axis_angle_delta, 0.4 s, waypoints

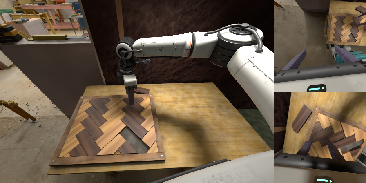R 492 -65 87, -1 1 -100, -100 0 1, 67. L 360 377 449, 0 0 -100, 0 -100 0, 128. Base. Head -14 46. Camera 148 -20 489, 67 -17 -72, -24 -97 0

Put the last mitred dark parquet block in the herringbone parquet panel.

right position: 10.7 -7.3 -1.9; rotation: -0.01 -0.01 -1.00 28.8
left position: 0.0 0.0 0.0
